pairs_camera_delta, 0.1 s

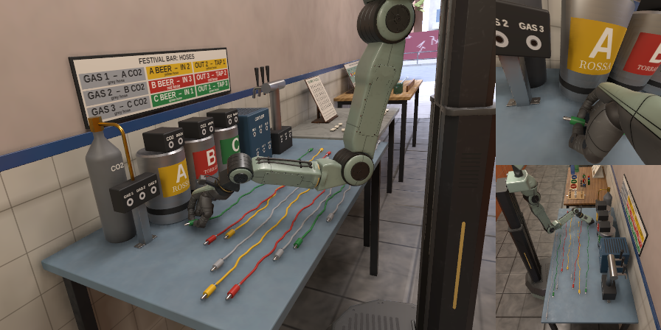R -169 192 1087, -31 95 10, -48 -25 84, 1, tips 23 42 128, 25 70 129, 8 54 76, -14 52 68. Base. Camera 1309, -9 -95 -31

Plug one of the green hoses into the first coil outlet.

position x=+16 y=-44 z=-1 rotation rx=+1.6 ry=+1.4 rz=+3.3 grip=-1 thumb thumb_x=+2 thumb_y=+14 thumb_z=-7 index index_x=+2 index_y=-12 index_z=-5 middle middle_x=+0 middle_y=+1 middle_z=-2 ring ring_x=+0 ring_y=+1 ring_z=-2 | base forward=+0 left=+0 turn_left=+0.0
